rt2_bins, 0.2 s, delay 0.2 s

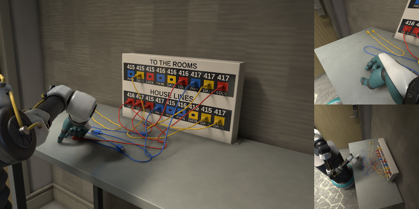R 333 -189 866, -1 58 -81, 100 2 0, 15, tips 15 26 124, 15 68 125, 6 43 74, -10 41 66, -21 40 59. Base. Camera -435 -649 1219, 95 16 -26, 18 -98 3

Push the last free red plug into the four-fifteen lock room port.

0 138 124 128 128 128 128 215 128 128 128 128 128 128 128 128 128 128 128 128 128 128 128 128 128 128
